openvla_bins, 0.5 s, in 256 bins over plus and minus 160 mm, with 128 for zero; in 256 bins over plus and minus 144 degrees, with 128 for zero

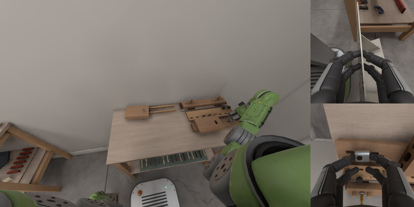R 571 100 757, -2 51 86, -97 19 -14, 30, tips 19 -23 147, 18 23 147, -18 16 145, -18 -17 145. L -329 833 643, 9 99 7, -99 9 -6, 0, tips 19 3 145, 18 -9 145, -18 -9 145, -18 4 145. Base. Camera 1555, 0 -66 -75

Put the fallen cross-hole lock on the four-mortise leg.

128 133 134 127 129 128 30 128 129 128 128 126 127 128 127 128 128 130 127 128 128 128 128 128 128 0 128 128 128 128 128 128 128 128 128 128 128 128 128 128 128
